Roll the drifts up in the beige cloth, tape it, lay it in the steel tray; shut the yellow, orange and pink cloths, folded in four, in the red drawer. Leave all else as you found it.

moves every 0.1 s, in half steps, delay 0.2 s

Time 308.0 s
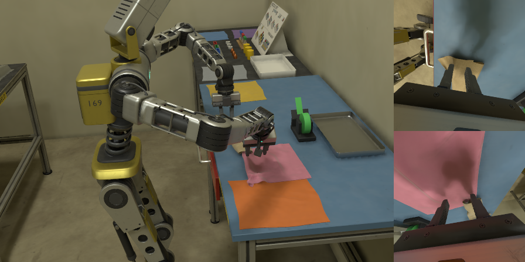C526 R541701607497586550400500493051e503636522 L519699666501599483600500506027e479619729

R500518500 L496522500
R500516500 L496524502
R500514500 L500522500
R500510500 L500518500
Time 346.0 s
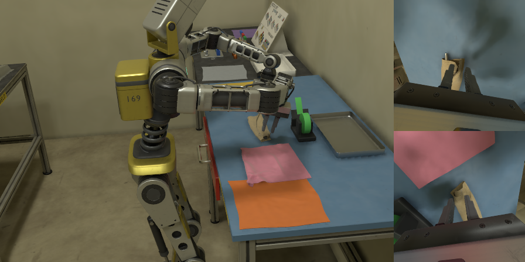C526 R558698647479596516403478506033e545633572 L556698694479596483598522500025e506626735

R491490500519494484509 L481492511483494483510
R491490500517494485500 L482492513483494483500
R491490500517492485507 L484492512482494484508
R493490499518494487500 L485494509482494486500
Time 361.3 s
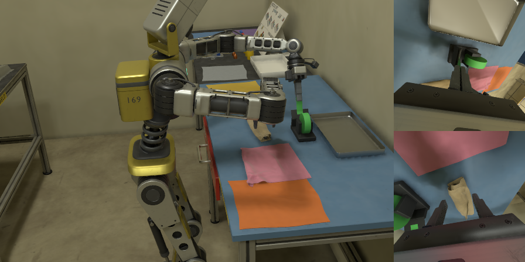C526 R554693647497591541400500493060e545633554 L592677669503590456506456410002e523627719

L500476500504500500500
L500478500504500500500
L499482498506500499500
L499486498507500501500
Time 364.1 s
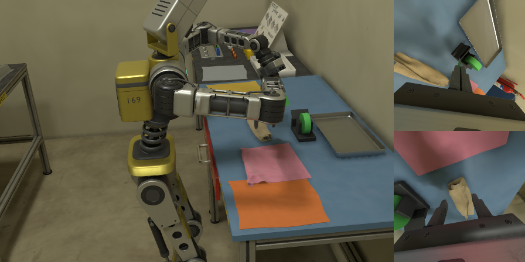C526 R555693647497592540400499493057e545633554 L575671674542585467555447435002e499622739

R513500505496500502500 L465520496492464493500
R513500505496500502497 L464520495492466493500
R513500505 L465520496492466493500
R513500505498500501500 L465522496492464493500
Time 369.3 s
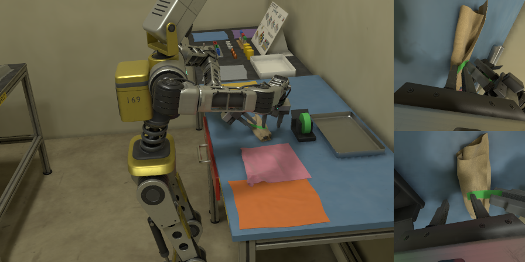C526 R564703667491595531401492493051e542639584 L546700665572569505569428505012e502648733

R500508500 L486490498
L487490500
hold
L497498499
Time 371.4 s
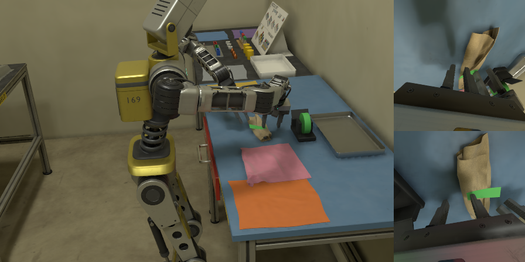C526 R564703667491595531401492493051e542639584 L538699676539589474592462506025e477631747

L508490536493502519500
L507490534496502520506
L505490535496502520500
L505490535493502519505
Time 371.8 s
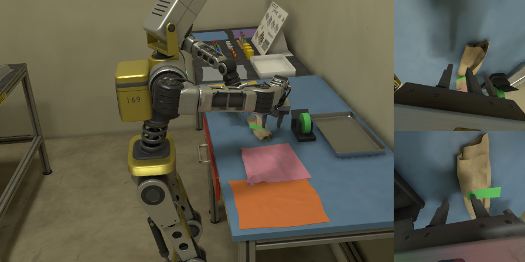C526 R564703667491595531401492493051e542639584 L539697683527591469596474507037e473628747

L504492533495500518500
L505492531496500515500
L506492522497500512500
L503494516498500510500
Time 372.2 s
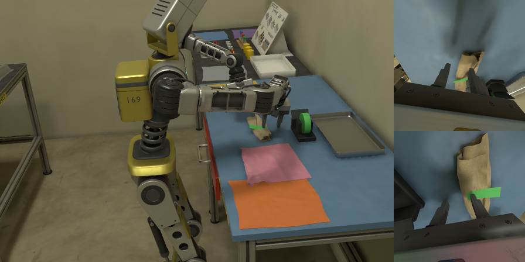C526 R564703667491595531401492493051e542639584 L540695690515593465599487507042e473627747

L502498508498500505500
L502500504498500501503
hold
hold
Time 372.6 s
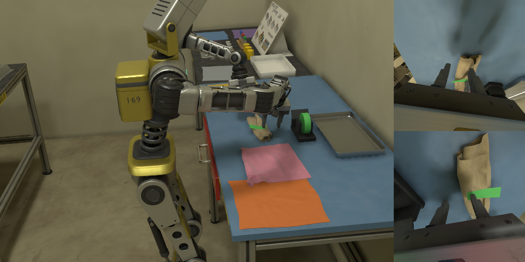C526 R564703667491595531401492493051e542639584 L541694692511592463599491507042e474627747

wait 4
L501502502
hold
hold
hold
R500504500
R498498501
R498492501
R497486499
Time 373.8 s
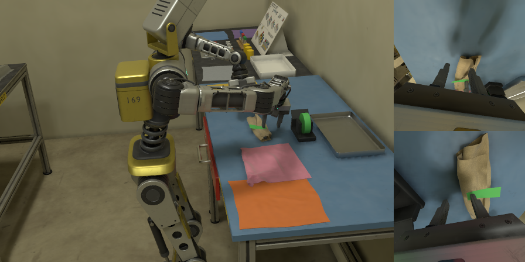C526 R563703667491595531401492493051e542638584 L541694693511592463599491507045e474627747

R491488500
R486496498
R484502499
R487504500
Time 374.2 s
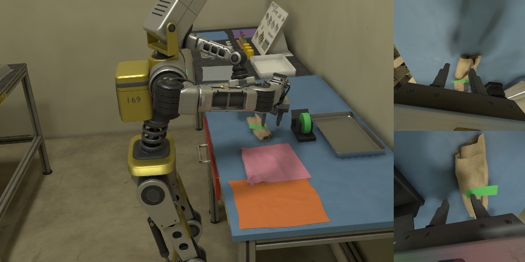C526 R562701667491595531400493493051e542637583 L541694693511592463599491507045e474627747

R491510500
R496514500
R500512500
R500508500
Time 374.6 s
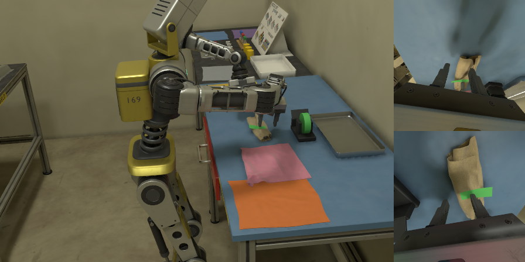C526 R560703667491595531400493493051e543638582 L541694693511592463599491507045e474627747

hold
hold
hold
R500502500495500498500
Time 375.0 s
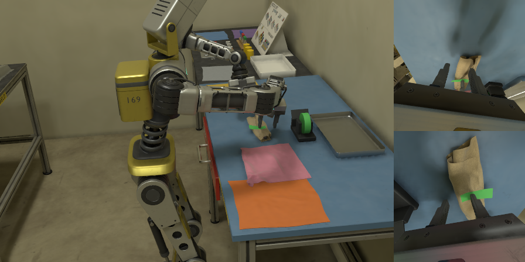C526 R560703667491595531400493493051e542639582 L541694693511592463599491507045e474627747

R500498500491500495500
R500492500488500493500
R499488498484498494504
R495488498481498493500
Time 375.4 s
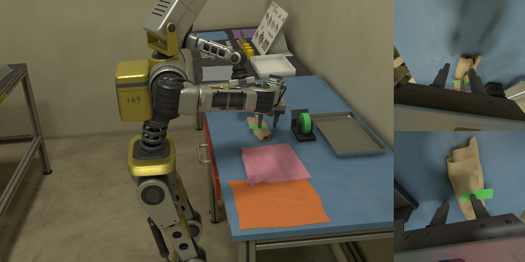C526 R560703667493596527400494493051e542637585 L541694693511592463599491507045e474627747

R490494498481500493500
R490500498486500493500
R492504497489500494500
R495510498
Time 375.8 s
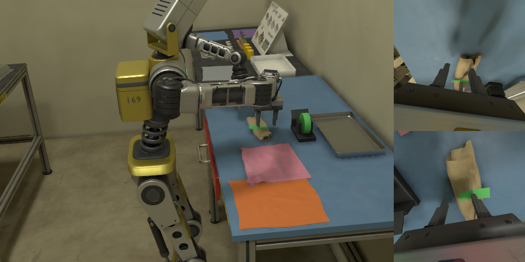C526 R558701666497599514400498493055e541634590 L541694693511592463599491507045e474627747

R497512499
R498512501
R498508501
hold
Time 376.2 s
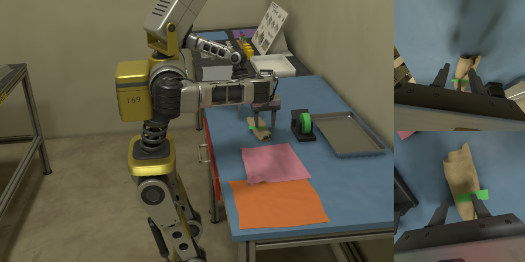C526 R557703666499599511400500493055e540634592 L541694693511592463599491507045e474627747

L500502500
hold
hold
R500500500
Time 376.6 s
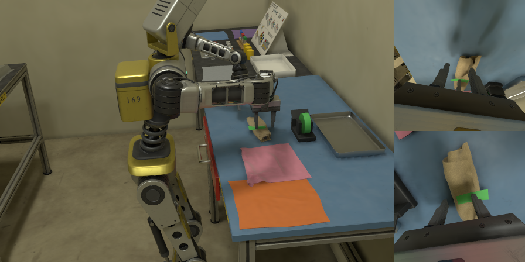C526 R557703666499599511400500493055e540634592 L541694693511592463599491507045e474627747

R500496500
R497492499
R496488500
R491490500
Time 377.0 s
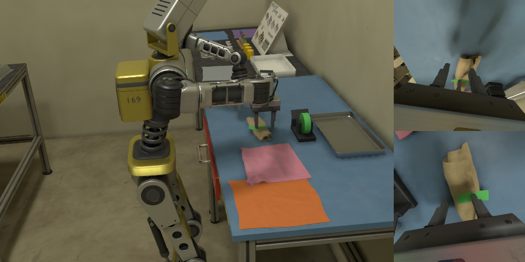C526 R557703666499599511400500493055e540634591 L541694693511592463599491507045e474627747

R487496500e503492501
R488506499e502494499
R496514500
R498514501
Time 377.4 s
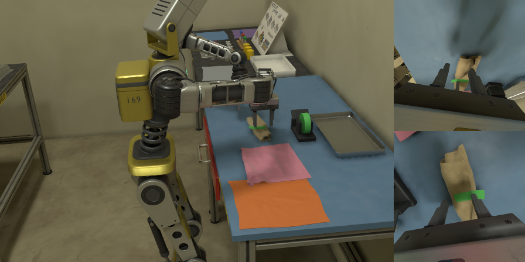C526 R555701666499599511400500493055e540633591 L541694693511592463599491507045e474627747

R500510500
R500506500
hold
hold
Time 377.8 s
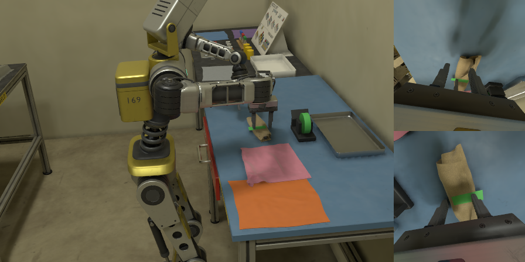C526 R554703666499599511400500493055e540633591 L541694693511592463599491507045e474628747

R500500500500500500503
R500496500500500500505
R500488500
R498482501499500498514
R496486500
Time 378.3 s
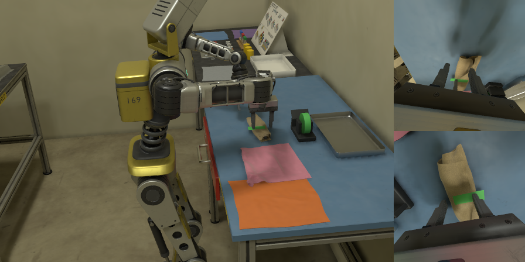C526 R554703666499599511400500493060e541633591 L541694693511592463599491507045e474628747

R493492499500500500500
hold
hold
R500500500
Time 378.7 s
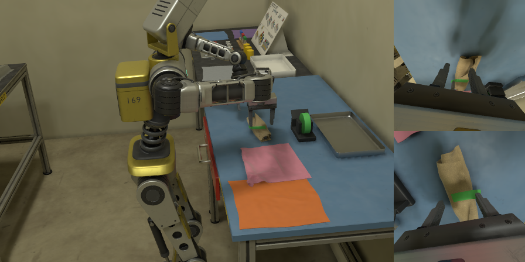C526 R553700666500599510400500493074e541632590 L541694693511592463599491507045e474628747

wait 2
R500504500
R500508500
R500512500
R498512501
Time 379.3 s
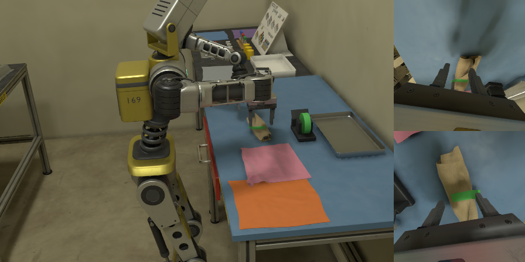C526 R553701666499599510400500493074e541632590 L541694693511592463599491507045e474628747

R498514501
R500514500
R500514500
R498514501
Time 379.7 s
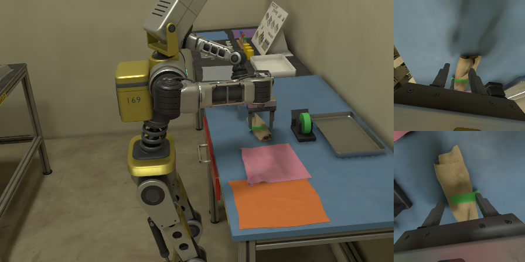C526 R553704666499599510400500493074e540634591 L541694693511592463599491507045e474628747

R498512501
R500508500
hold
hold
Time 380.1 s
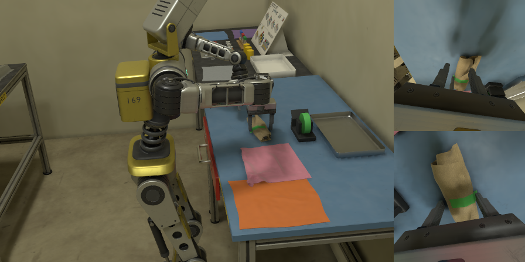C526 R553706666499599510400500493074e540635591 L541694693511592463599491507045e474628747

hold
hold
R497500499500500500490
R497500499500500500478
R497500499
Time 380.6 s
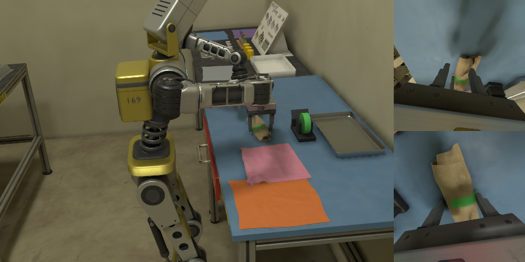C526 R553706666499599510400500493066e540635591 L541694693511592463599491507045e474628747

R500500500
R500500500
hold
hold
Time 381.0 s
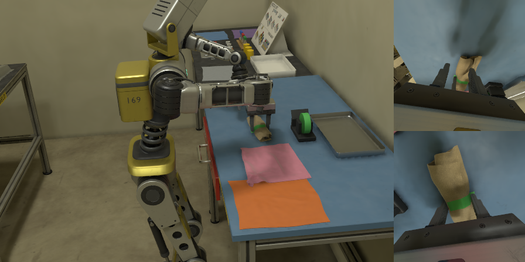C526 R552706666499599510400500493052e540635591 L541694693511592463599491507045e474628747

R500494500500500500507
R502486499500500500515
R504480500
R502476499500500500503
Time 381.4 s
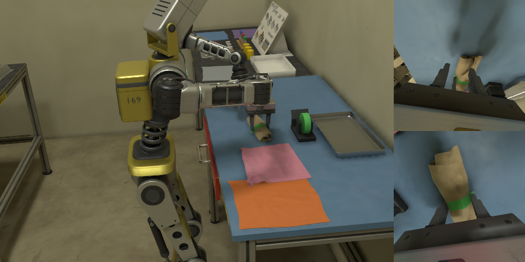C526 R552705666499599510400500493066e540635591 L541694693511592463599491507045e474628747

R502478495503500501500
R501480488505500502500
R503484483508500503500
R503486483509500505500e512488464
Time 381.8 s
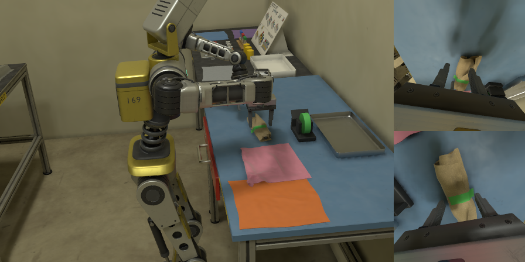C526 R553701665499599512400500493070e541633589 L541694693511592463599491507045e474628747

R503486483509500505500e511490466
R501488484508500503500
R500490487506500504500
R500494491504500503500
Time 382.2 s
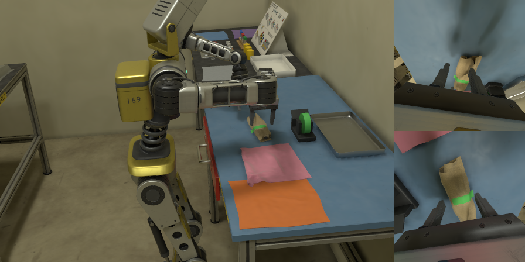C526 R553697661496598519400498493070e544631580 L541694693511592463599491507045e474628747

R500498496
hold
hold
R500502491499502498503 L507502497504500503506
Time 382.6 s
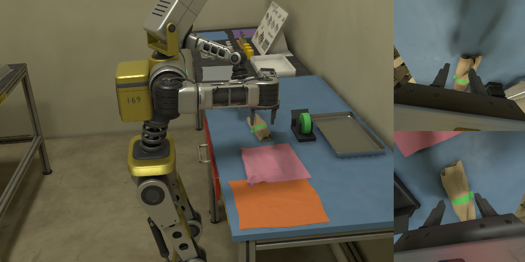C526 R554696660495598520400496493070e545631578 L541694693511592463599491507045e474628747

R501504479499504498504 L514502493509500505517e533496496
R503504470497504499500 L521504492512500507500
R504504465495504498500 L523504492515500508510
R503506463494506496500 L524506491515500508500
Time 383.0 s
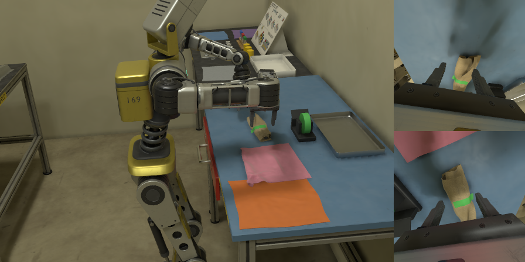C526 R554697657496598520400497495074e545630576 L543695692509594467600493507062e477628747

R503506463496506495500 L524506491514500507506
R502504471496504497500 L519504493511500506500
R501502479497504499503 L513502494509498505500
R499502489 L507502497
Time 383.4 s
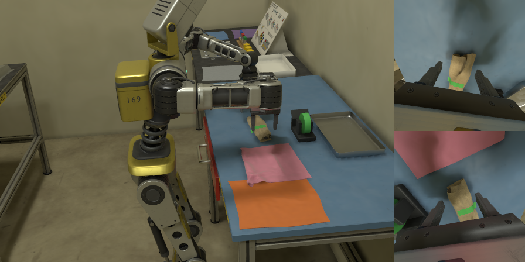C526 R554698649500599517400500499074e546629570 L548696690503597477600499506078e488628744

hold
hold
R500500500
hold
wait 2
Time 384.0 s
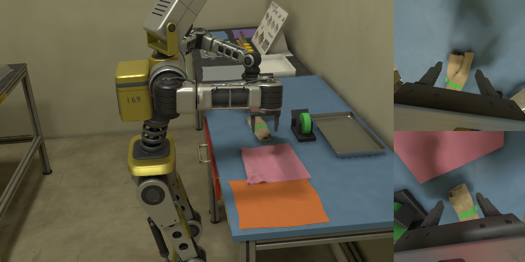C526 R554698647500599516400500500077e546629568 L549696689502598480600500507078e492628743

R500506500 L501508502
R500512500 L501516502
R501520502 L500524500
R501522502 L500528500
R501524502 L501530502
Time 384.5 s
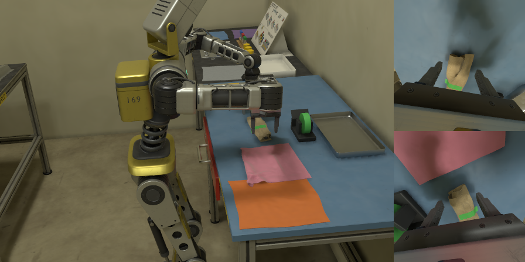C526 R554700647500599516400500500077e546630568 L549699690501598480600500507078e492629743

R501524502 L503530501
R501520502 L503524501
R501514502 L500518500
L500508500
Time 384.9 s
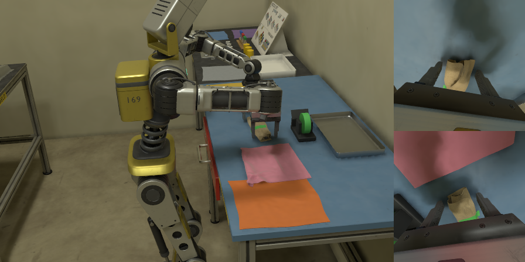C526 R555705647500599516400500500077e546633570 L550705690501598480600500507078e493631742

L500502500
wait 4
L500498500
hold
hold
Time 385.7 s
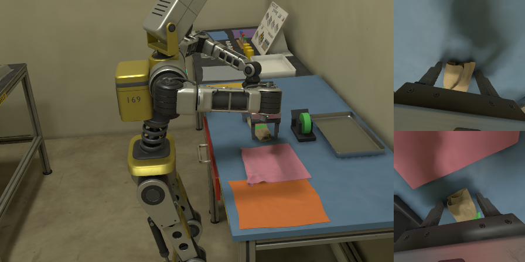C526 R555706648500599516400500500077e546634570 L550706690502598480600500507078e493631742

hold
R500502500500500500489 L497500499500502500488
R500502500500500500479 L497500499500502500478
R500500500 L497500499
R500500500500500500490 L496500500500498500490
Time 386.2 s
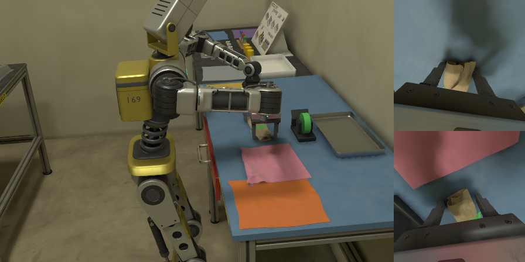C526 R555706648500599516400500500056e545634570 L549706690501598480600500506056e493631742

R502500499
R502500499500500500490 L496500500500500500490
hold
R500500500500500500490 L497500499500500500490
